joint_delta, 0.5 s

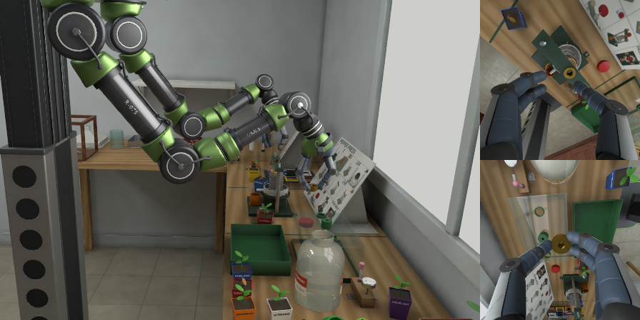R joints -15 30 91 -10 -81 -167, 670 -83 1068, 0 0 -100, -100 -1 0, 21, tips 0 -19 145, 12 18 147, -12 19 146. L joints 27 30 89 40 -103 120, 611 412 1063, 1 0 -100, 67 -74 0, 41, tips 0 30 145, 12 -28 147, -12 -28 147. Torso joints 718. Base. Camera 416 -1214 1451, 4 96 -27, 100 -3 3

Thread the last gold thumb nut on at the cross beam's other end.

R499504494499496500485t500509497i500491498m500494498 L500500499500500499499t500501500i500500500m500500500 B492572498
